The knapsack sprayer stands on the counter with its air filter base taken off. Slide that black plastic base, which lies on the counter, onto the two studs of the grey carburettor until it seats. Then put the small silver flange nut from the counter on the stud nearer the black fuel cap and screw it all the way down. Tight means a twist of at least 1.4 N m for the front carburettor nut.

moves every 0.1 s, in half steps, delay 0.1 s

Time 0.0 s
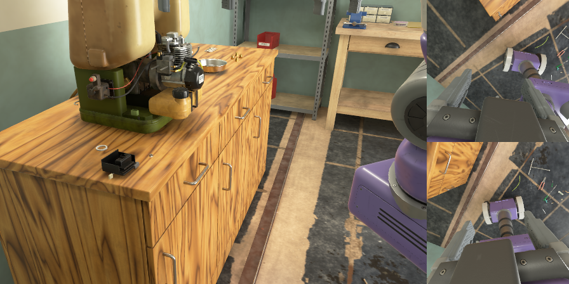C527 R572524473500600500592500539094e635468432 L493515397500600500592500539094e549460347

hold
R500504500 L500504500
R500516500e500516500 L500516500e500516500
R500532500e500534500 L500532500e500534500
R500544500e500544500 L500544500e500544500
R498552500e500544500 L500552500e500542500
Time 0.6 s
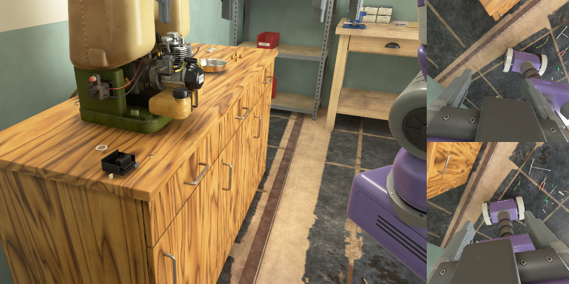C527 R572530473500600500592500539094e635472432 L493520397500600500592500539094e549463347

R500552500e500542500 L500552500e500542500
R500544500e500542500 L500542500e500542500
R500540500e500542500 L500540500e500542500
R500542500e500542500 L500542500e500542500
R500540500e500542500 L500540500e500542500
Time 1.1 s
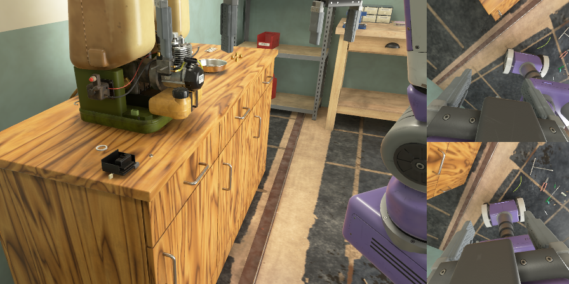C527 R572543473500600500592500539094e635483432 L493533397500600500592500539094e549475347

R500540500e500542500 L500540500e500542500
R500538500e500542500 L500538500e500542500
R500528500e500540500 L500528500e500542500
R500514500e500524500 L500514500e500524500
L500504500
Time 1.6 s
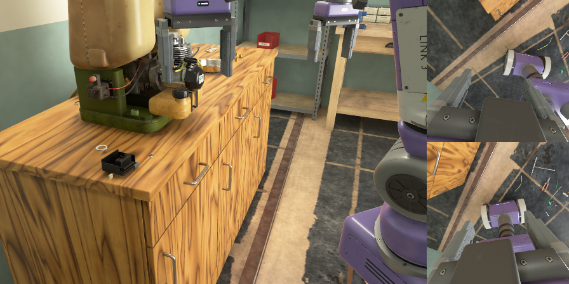C527 R572552473500600500592500539094e635496432 L493542397500600500592500539094e549487347

hold
hold
hold
L486516514502506500460
L470532529504514500460
L455546543506522501460
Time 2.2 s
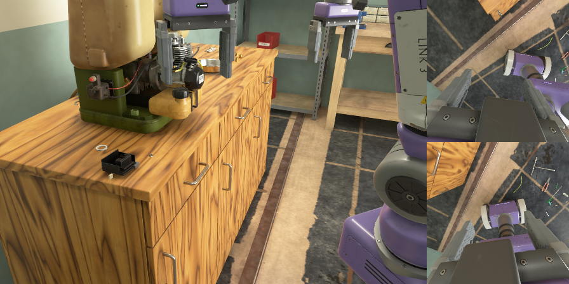C527 R572552473500600500592500539094e635495432 L492543398500600501593500537094e548487348

L447556552508526503500
L440564559508528503460
L436568565510530503460
R500500500 L434570567510532503470
L434570567510532503500
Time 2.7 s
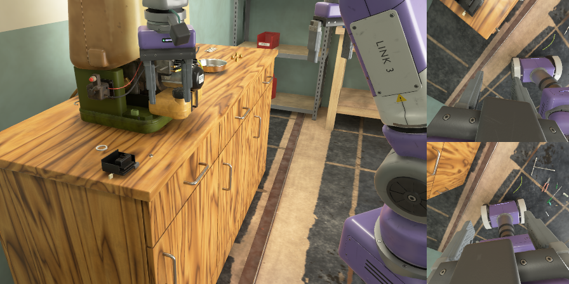C527 R572552473500600500592500539094e635495432 L478559412500600507599499514046e536492361

L434570567510532503500
L434570567510532503500
L434570567510532503500
L436570565510532503500
L438566561510530503500
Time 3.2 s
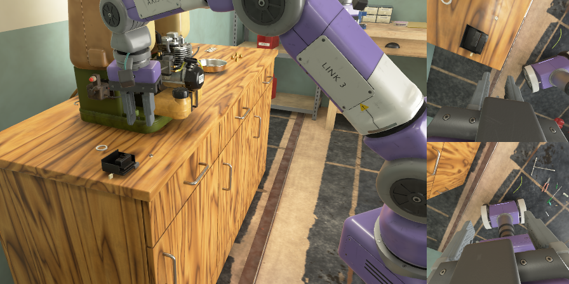C527 R572552473500600500592500539094e635495432 L460578430502599515599501483030e519508378

L443558558510528503500
L454548547508522503500
L465538536506516503500
L479520520504510502500
hold
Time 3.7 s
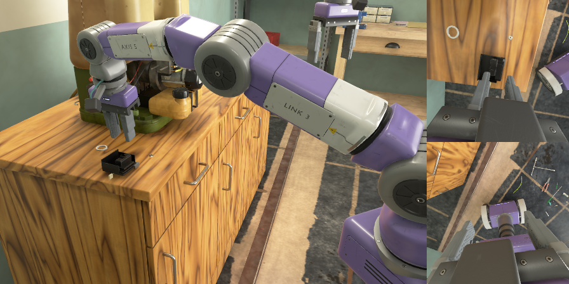C527 R572552473500600500592500539094e635495432 L446592444504598521592504461030e507534391

hold
L500500500
L500504500
L500516500498498500500
L498526500498496500500
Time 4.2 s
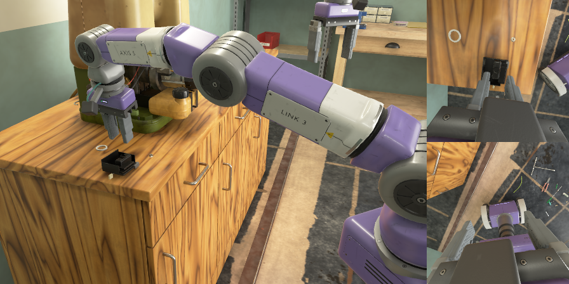C527 R572552473500600500592500539094e635495432 L445594445504598522591505460030e506536392

L496538502496496500500
L496546502
L496546502498498500500
L496538500498498500500
L498530500
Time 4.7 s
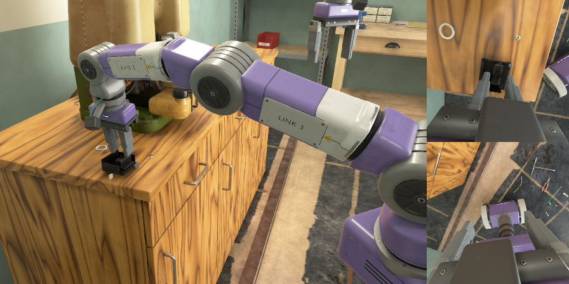C527 R572552473500600500592500539094e635495432 L445604445504598519592504462030e505541393

L500522502500500500470
hold
L500502500
hold
hold
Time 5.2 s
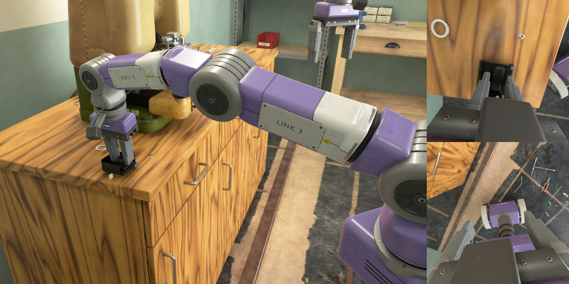C527 R572552473500600500592500539094e635495432 L444608445504598519593504462030e505544394

hold
hold
hold
L500484502500498500500
L502466502500496496500
L512460503505492489500
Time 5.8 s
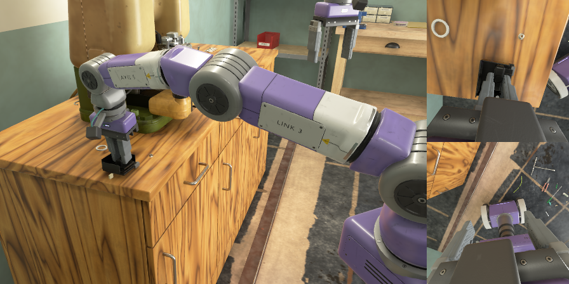C527 R572552473500600500592500539094e635495432 L444607445504598519593503463017e505543394

L524464505508486481500
L531470508514478471500
L539478515516472464500
L540484519519468460500
L536486522521468458500
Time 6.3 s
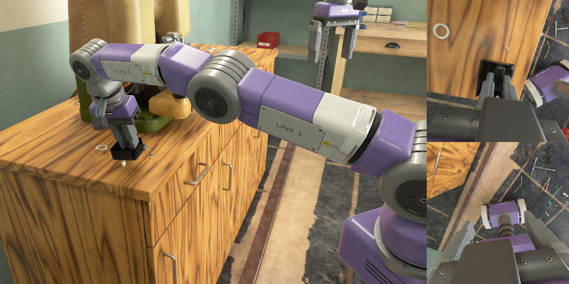C527 R572552473500600500592500539094e635495432 L452598448522592532597483481017e503544391

L529484526521468456500
L525482529519468456500
L516480532519466456500
L512478534521466456500
L504478535521466456500
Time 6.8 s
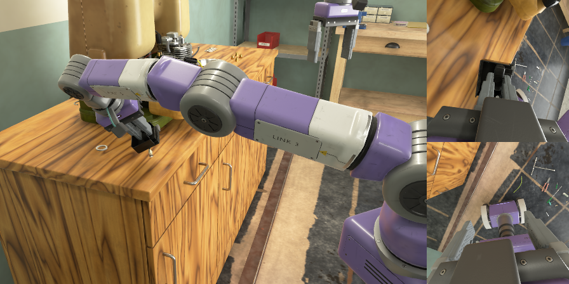C527 R572552473500600500592500539094e635495432 L458594455540573556587450502017e501549387

L497476538521468458500
L491478541521468458500
L485476542521466458500
L479478542521466456500
L475476543521466456500
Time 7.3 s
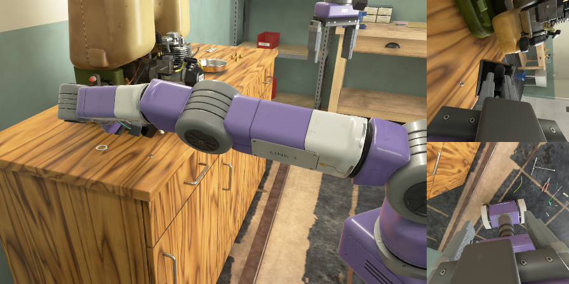C527 R572552473500600500592500539094e635495432 L457587465542542580557419512017e499555384

L473480553519466458500
L474480561519468458500
L484480567519470460500
L494480566516472466500
L503480557514476471500
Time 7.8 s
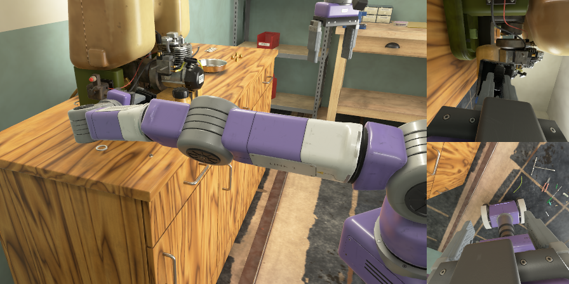C527 R572552473500600500592500539094e635495432 L451582480526511596517402507017e499561386

L507486545511482479500
L505494525505490489500
hold
L500498500
hold
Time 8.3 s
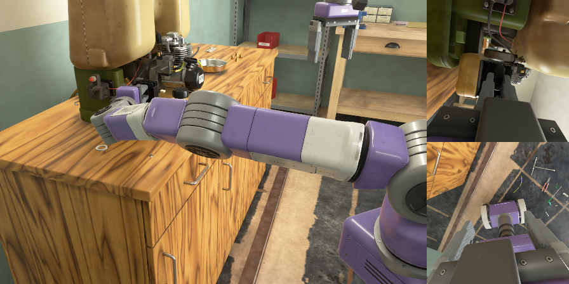C527 R572552473500600500592500539094e635495432 L452579490513500599500400500017e499558384

L502498502
L505488507
L511476511498500502500
L516466518
L517460522496500502500
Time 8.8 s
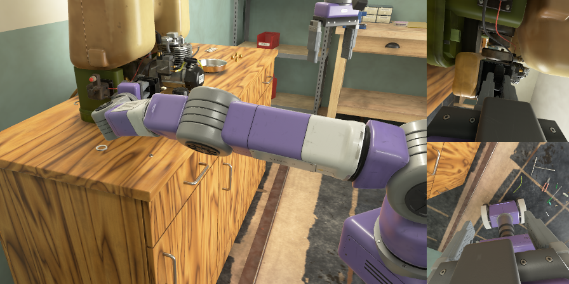C527 R572552473500600500592500539094e635495432 L453576491513501599500400501017e499556385

L519464526
L519470526498500500500
L515482524498500500500
L510488521
L506496519
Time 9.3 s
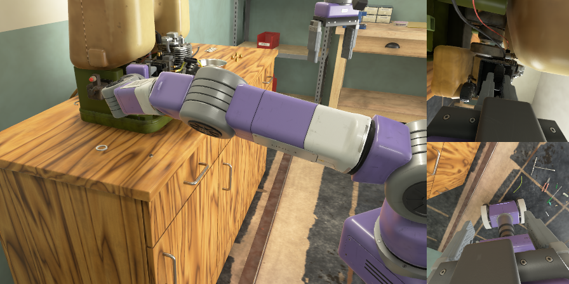C527 R572552473500600500592500539094e635495432 L458568498513504599501400504017e501549387

L505500513
L503500506
hold
hold
hold
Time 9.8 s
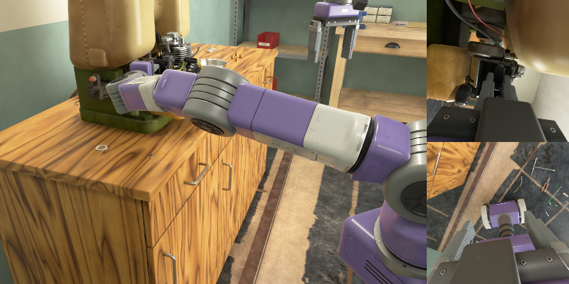C527 R572552473500600500592500539094e635495432 L459567501513504599501400504017e502550390

L503500508
L506500517
L509500523
L509500525
L509498525
L510498521
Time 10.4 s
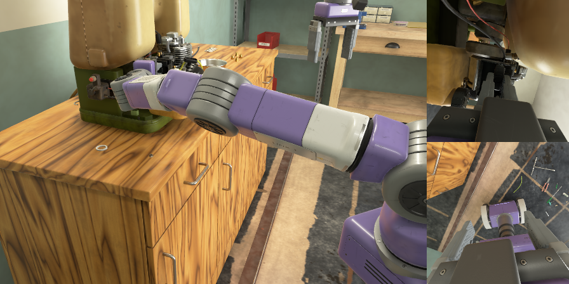C527 R572552473500600500592500539094e635495432 L460567505513504599501400504017e503551394

L508500517
L505500511
hold
hold
L505498511
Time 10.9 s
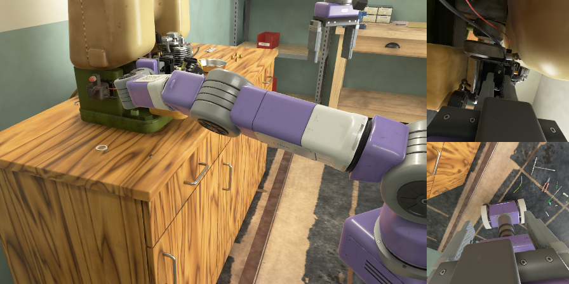C527 R572552473500600500592500539094e635495432 L462567508514504599501400504017e504553397

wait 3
L502498504
L500500500
hold
L500500498
hold
hold
L500500500
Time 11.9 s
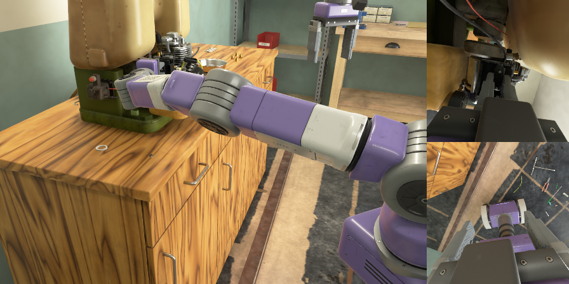C527 R572552473500600500592500539094e635495432 L462567508514504599501400504017e504553396

L502500502500500500513
hold
hold
hold
hold
hold
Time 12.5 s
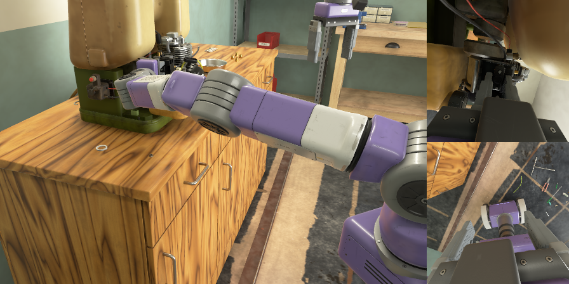C527 R572552473500600500592500539094e635495432 L462567509514504599501400503030e504553397

hold
hold
L498500498
L493500487
L489500473498500502500
L487502460494500503500
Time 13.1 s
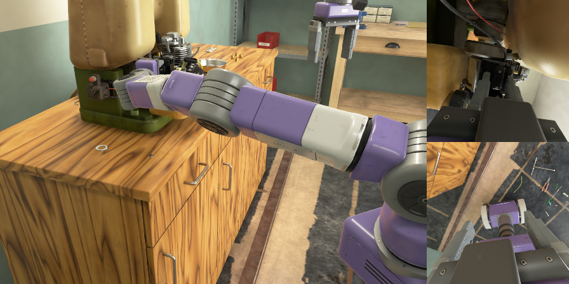C527 R572552473500600500592500539094e635495432 L461568507514504599501400504030e504553396

L487506454487502507494
L490510450478506513500
L492514451468510518500
L494518449459510521500
L496518451453510525500
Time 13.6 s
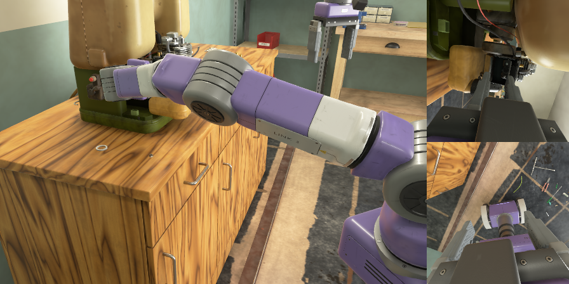C527 R572552473500600500592500539094e635495432 L458570494517525595513404523024e502543388

L496520449450512528500
L496520449450512528500
L496518447450512526500
L494518447450512526500
L496526449450512526500
